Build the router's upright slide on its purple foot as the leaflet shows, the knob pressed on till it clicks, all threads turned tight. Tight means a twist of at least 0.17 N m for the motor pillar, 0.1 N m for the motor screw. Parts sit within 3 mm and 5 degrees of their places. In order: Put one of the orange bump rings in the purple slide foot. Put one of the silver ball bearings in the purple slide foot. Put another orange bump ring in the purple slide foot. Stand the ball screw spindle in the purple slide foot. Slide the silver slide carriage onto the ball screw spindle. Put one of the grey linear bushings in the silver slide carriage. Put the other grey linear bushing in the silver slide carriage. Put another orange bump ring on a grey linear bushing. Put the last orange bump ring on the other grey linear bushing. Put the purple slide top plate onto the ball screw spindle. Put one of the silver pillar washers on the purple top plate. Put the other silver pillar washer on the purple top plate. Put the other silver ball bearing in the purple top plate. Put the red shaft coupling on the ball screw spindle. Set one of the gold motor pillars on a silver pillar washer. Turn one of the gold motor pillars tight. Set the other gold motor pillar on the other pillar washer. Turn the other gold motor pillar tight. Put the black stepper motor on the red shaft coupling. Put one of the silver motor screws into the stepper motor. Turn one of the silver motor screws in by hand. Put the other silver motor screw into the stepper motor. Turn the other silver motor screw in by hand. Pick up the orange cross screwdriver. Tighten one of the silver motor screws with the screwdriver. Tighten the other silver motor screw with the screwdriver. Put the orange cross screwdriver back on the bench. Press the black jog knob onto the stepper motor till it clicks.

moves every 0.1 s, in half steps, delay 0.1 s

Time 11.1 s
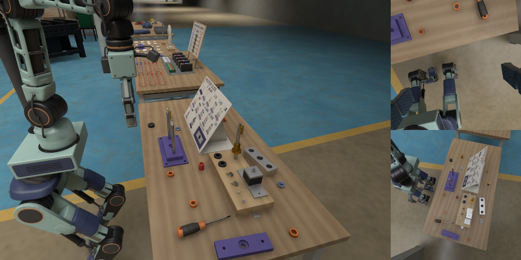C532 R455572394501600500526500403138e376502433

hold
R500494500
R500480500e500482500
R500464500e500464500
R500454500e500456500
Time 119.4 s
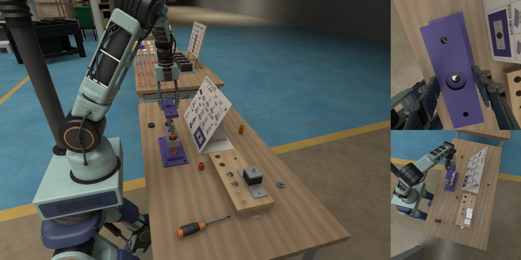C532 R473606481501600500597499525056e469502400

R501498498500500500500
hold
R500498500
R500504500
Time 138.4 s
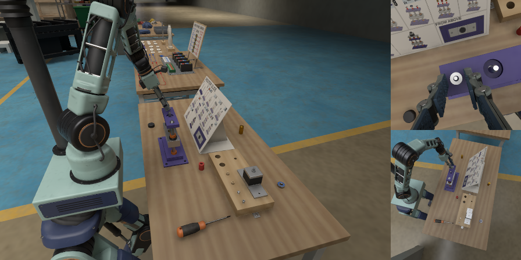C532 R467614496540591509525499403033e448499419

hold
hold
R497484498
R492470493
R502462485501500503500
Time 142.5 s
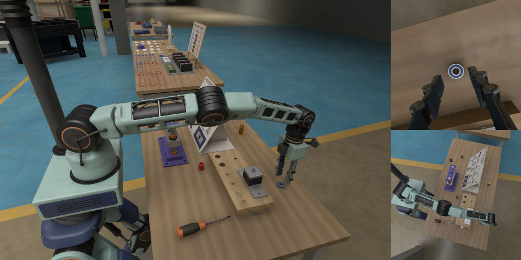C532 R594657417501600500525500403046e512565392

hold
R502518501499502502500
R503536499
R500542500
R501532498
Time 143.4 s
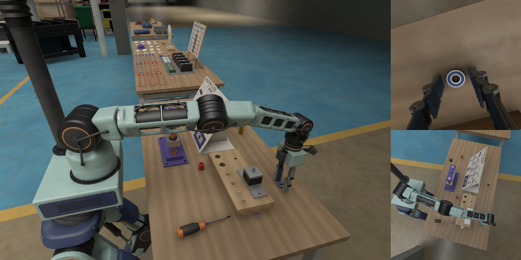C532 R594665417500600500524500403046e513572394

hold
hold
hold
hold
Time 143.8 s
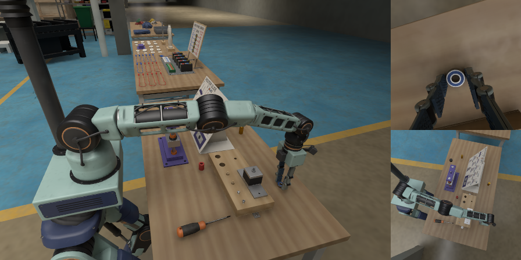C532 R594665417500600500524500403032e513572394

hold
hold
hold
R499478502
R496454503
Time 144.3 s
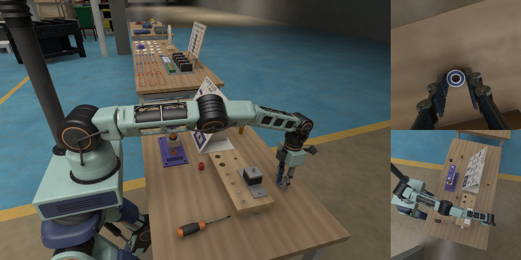C532 R594665417500600500524500403031e513572394

R485428506
R470420513e487414474
R455418523e480406475
R442424530
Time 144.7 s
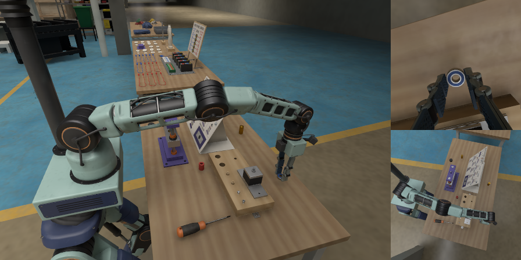C532 R591651419501600500524500403031e511558391

R430430535
R421434539
R418442541
R416448545
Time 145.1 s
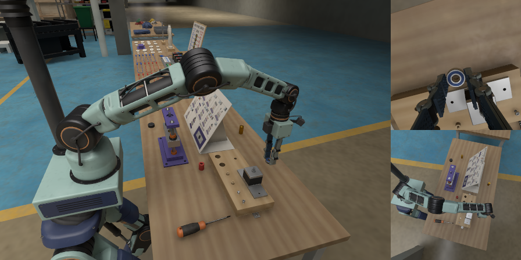C532 R577636426501600500524500403031e504537388

R413456545
R410458546
R410460546e456448505
R410464546
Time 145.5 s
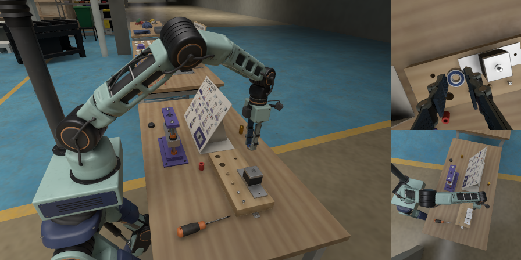C532 R558626436501600500524500403031e493521389

R410468546
R409468548
R409470548
R408472547
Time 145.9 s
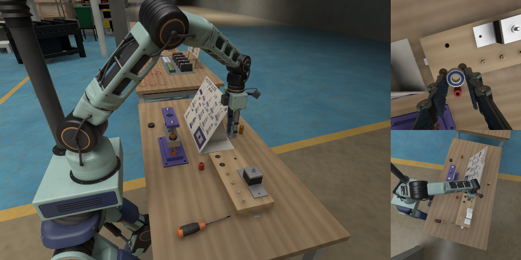C532 R539618447501600500524500403031e482510391

R407472549
R407472549
R407474549
R406476546e464480512
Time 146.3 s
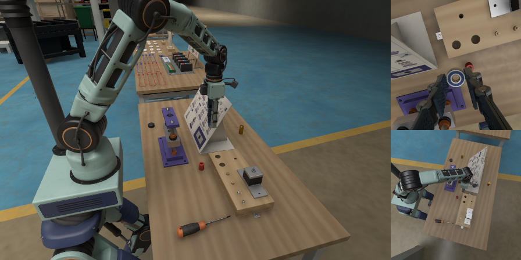C532 R521613456500600500524500403031e471503395

R406476546
R408476547
R406478551
R407482549
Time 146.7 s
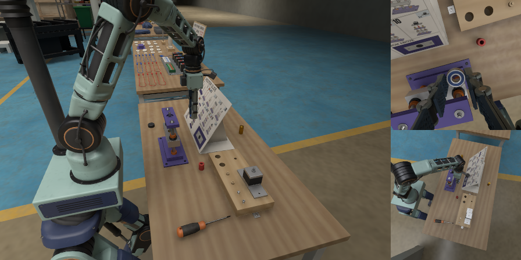C532 R498607468500600500524500403031e462498398

R408488547
R411494545
R437504531
R463512518501500503500
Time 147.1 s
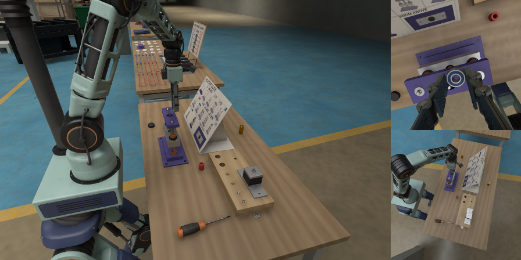C532 R478604479500600500524500403031e456496403

R483512509
hold
hold
hold
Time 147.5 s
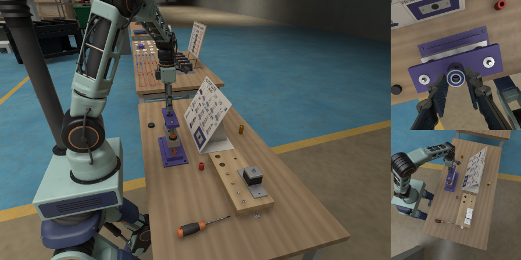C532 R473606481499600500524500403031e456497405

hold
R500510500
R500520500
R500528500
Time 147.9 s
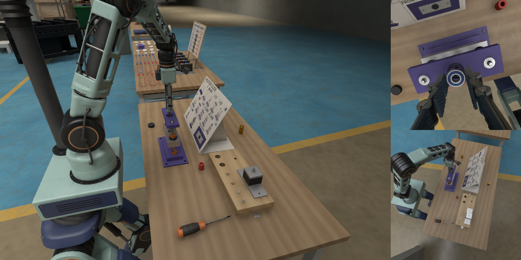C532 R473608481499600500524500403031e456497405

R500528500
R500524500
R501518498
R501510498501500498500
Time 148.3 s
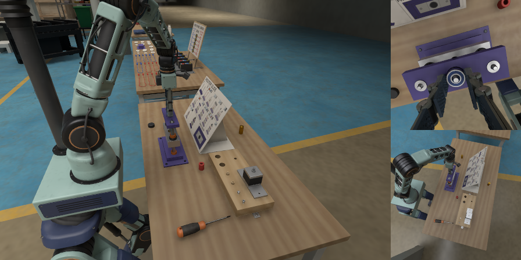C532 R473613481499600500524500403031e459499407

R500504500
hold
hold
R500500500500500500511
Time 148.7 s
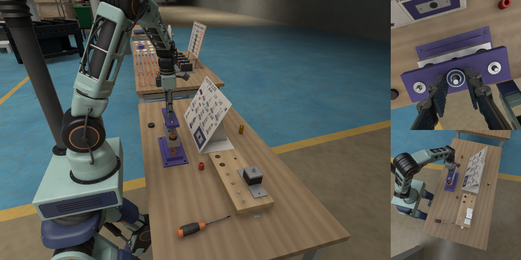C532 R473614481500600500524501403031e459499407

hold
hold
hold
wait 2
R503488502
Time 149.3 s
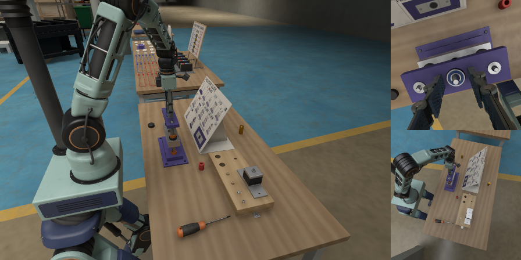C532 R473614481500600500524501403042e459499407

R510476503
R533472507
R558478514e531516501
R578486516
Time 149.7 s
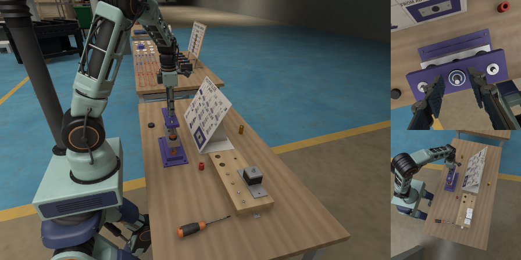C532 R476610482500600501524501403042e459498407

R586496514
R581516495
R570536473
R558556450
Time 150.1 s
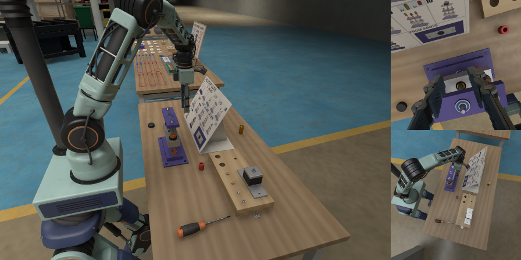C532 R494610484499600500524500403042e468504408

R545570436
R534578427
R525576427501498498500
R522578423e525512475
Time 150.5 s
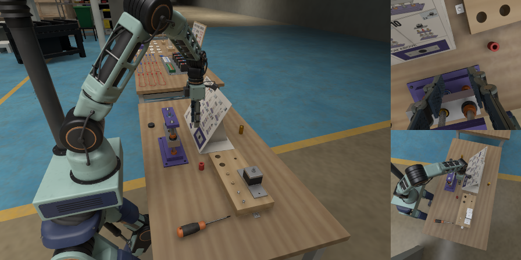C532 R504624471499600500524501403042e474506404

R519578424e529516477
R519580424e530518483
R517580427e530522487
R514568442e527522492
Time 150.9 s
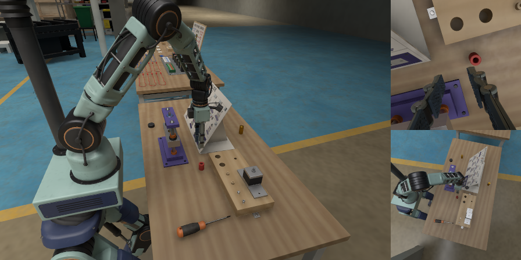C532 R509641454500600501525501403042e480509399

R509550459e520518497
R505526478e511510501
R501508494498500499500e503504502
hold
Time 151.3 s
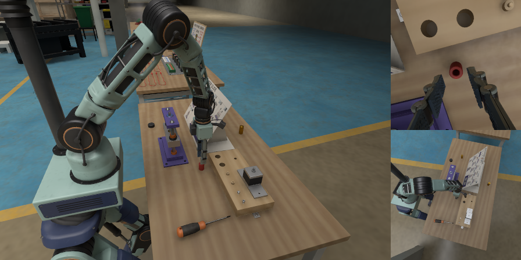C532 R511653445500600501525501403042e484513398

hold
R500520500
R499542502
R501546503500502500500
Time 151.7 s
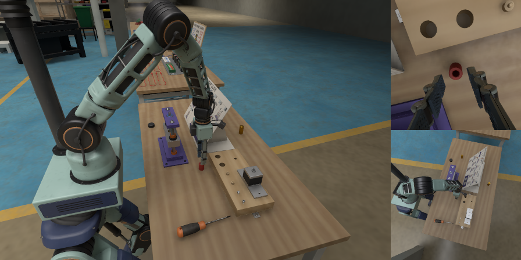C532 R511654444500600500525500403042e485514399

R500536500
R498520499
hold
hold
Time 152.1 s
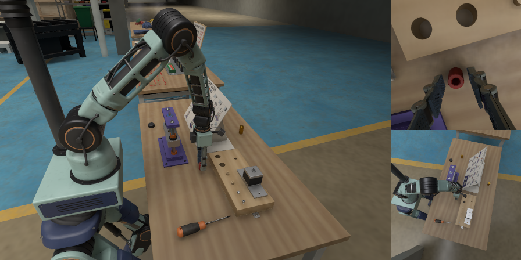C532 R511662445500600500524500403042e488519402

R500500500500500500471
hold
hold
hold
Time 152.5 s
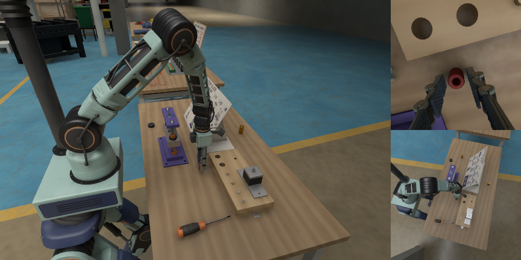C532 R511662445500600500524500403038e488519403

hold
hold
hold
hold
R500476500
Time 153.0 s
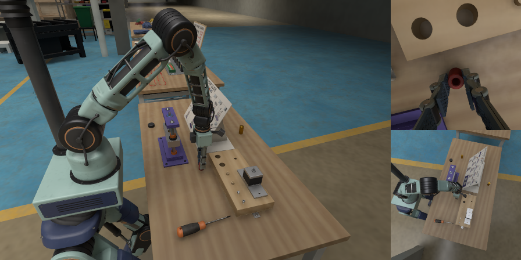C532 R511662445500600500524500403024e488519403

R500448500
R499422502
R496406503
R495396504e449450460
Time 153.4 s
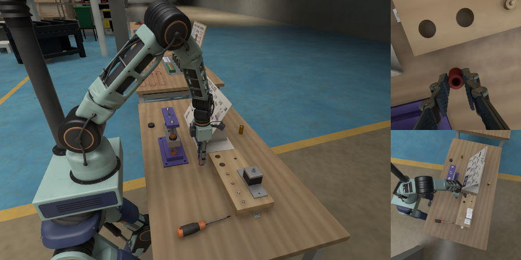C532 R511655445501600500524500403024e484513399

R492396507e449456465
R490398510e444458473
R487400516e442462481
R481400522e441466488
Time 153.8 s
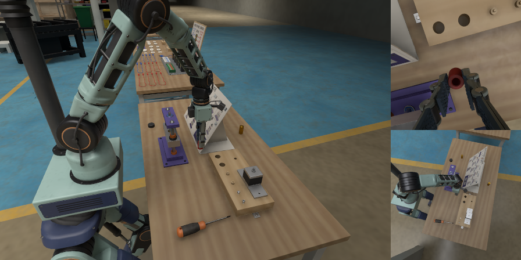C532 R509632446501600500524500403024e471502391

R474404527e444470494
R465414533
R459428541
R449448552
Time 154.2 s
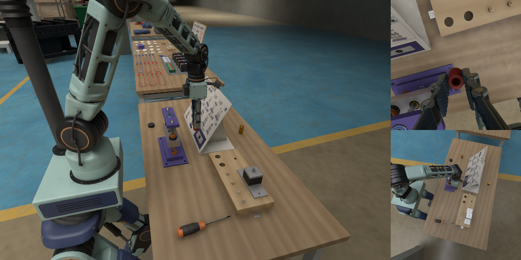C532 R503609452501600500524500403024e458495390

R439464560
R432484565
R426496571
R428504572
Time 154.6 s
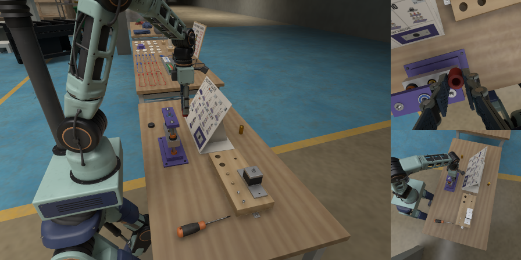C532 R490601465500600500524500403024e453494394

R430508569
R443512553
R461512538e515510522
R480508519
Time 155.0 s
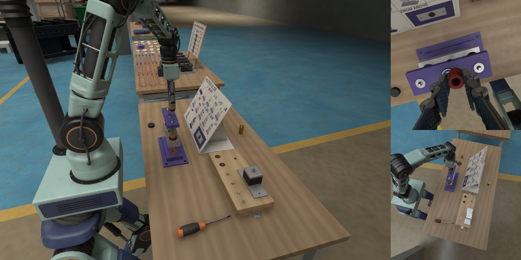C532 R476602479500600499524499403024e455496402

R494502506
hold
hold
R500514500
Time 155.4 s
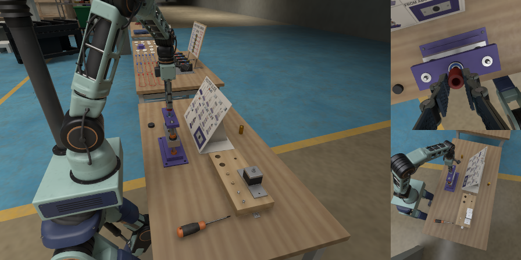C532 R473603481500600500524500403024e457497403

R500526500
R500532500
R501530498
R500520500
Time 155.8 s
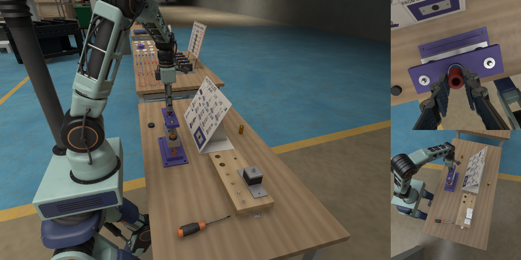C532 R473608481500600500524500403024e458498405

hold
hold
R500502500502498501513
hold
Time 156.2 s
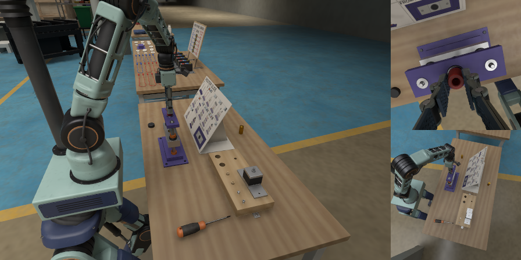C532 R473610481500600500524500403024e459498406

R500502500500500500500
hold
hold
R500500500
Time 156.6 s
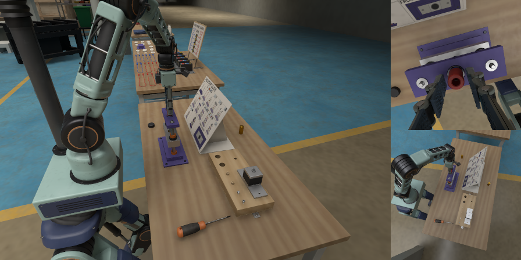C532 R473610481500600500525500403037e459498405

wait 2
R500486500
R503472499
R509468500
R521474500
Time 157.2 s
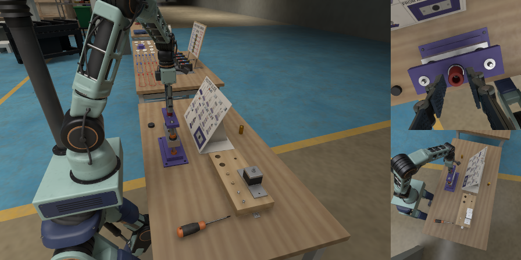C532 R474606481500600501525501403037e458497404

R544476499
R565476497
R588480498
R598488497500500500503e548524499
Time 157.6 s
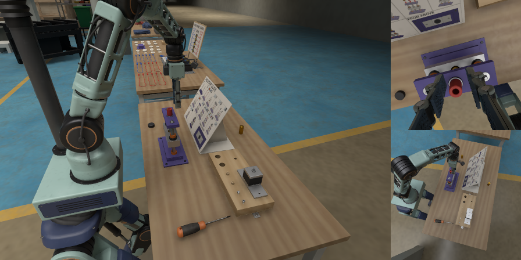C532 R485601481500600501525501403037e459498403

R603496495e555530501
R602500497
R604502498
R598504497
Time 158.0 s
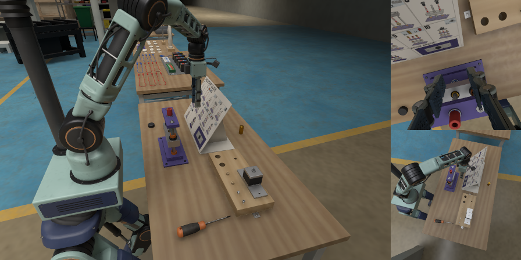C532 R507600480499600501525501403040e470504403

R580508496
R554510498
R527506501
R509502500
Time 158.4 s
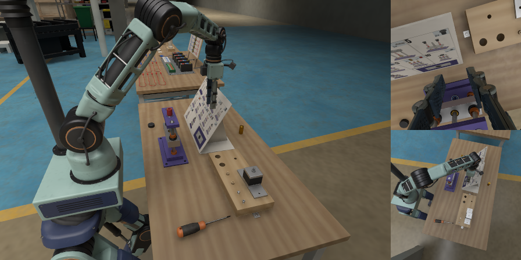C532 R522601479499600500525501403040e479510405

hold
hold
B500501500
B500505500
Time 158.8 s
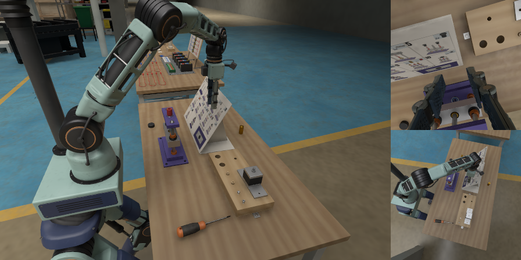C532 R522602479500600501525501403040e479511406

B500511500
B500517500
B500522500
B500526500
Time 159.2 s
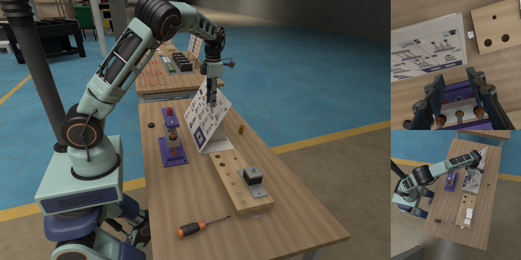C532 R521601484500600501525501403040e478511410

B501530500
B501534500
B501536500
B500536500
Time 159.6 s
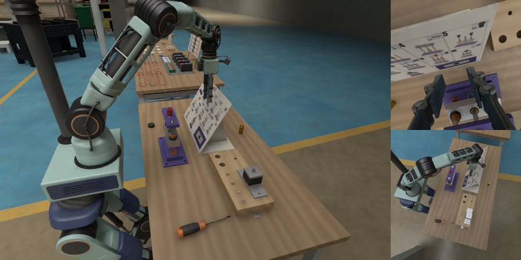C532 R518602497500600501525501403040e475511422

B500536500
B500534500
B500532500
B500529500
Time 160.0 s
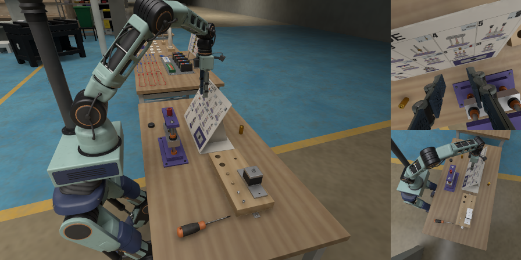C532 R514602510500600501525501403040e471511437

B501526500
B501521500
B500516500
B500510500
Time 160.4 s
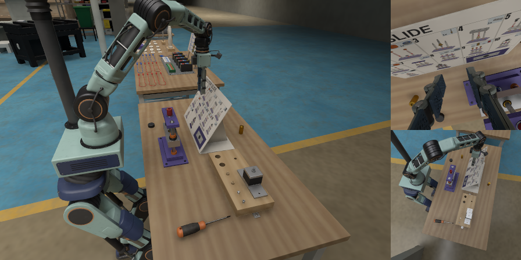C532 R511602522500600500525500403040e468511448

hold
hold
hold
hold
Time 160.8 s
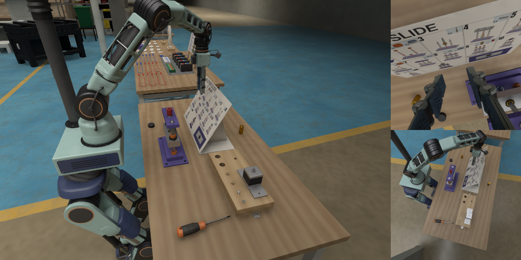C532 R511602524500600500525500403040e467511450

hold
R518480496
R538460494
R560444490
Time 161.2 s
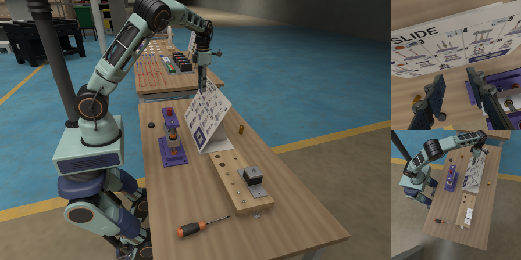C532 R513599523500600501525501403040e467511450

R576436487
R583434487
R583440487
R577462490
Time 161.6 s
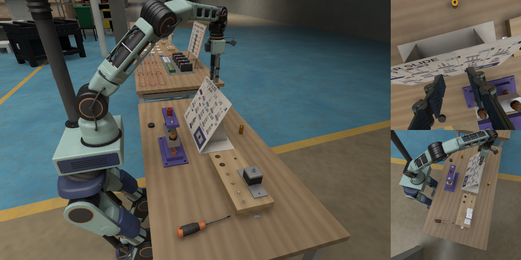C532 R529585520500600501525501403040e472515452

R570486493498498499500
R566516496499488497500
R561542497500476496500
R558566498501460494500
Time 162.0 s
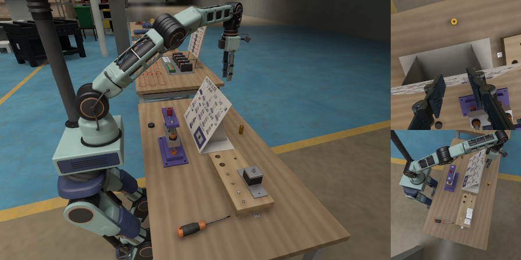C532 R542583519500600501528501404040e479526460

R555584501500446491500
R549596502499432490500
R541600504499424490500e525534484
R537606504498418487500e529534477
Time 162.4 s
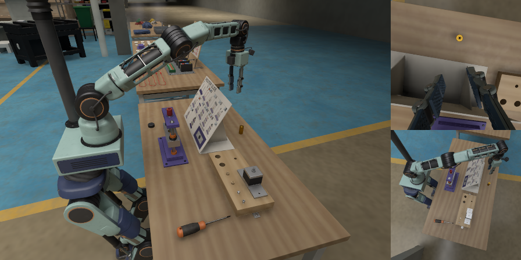C532 R555602518505600501568498426040e485536461

R535608503496416486500
R529604505496418486500
R527606506493420487500
R525606505492428489500
